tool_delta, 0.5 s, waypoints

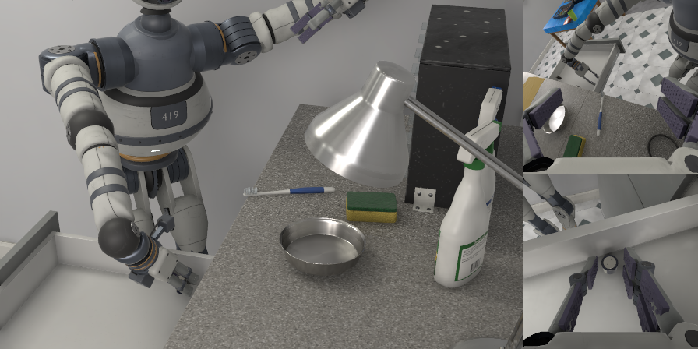R -155 853 1193, 34 76 55, 85 0 -53, 35. L 88 461 1525, -74 55 -39, -16 42 89, 120. Camera 886, 0 46 89, 100 -1 0

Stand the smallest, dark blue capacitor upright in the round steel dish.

R503500494500500500478 L500500500
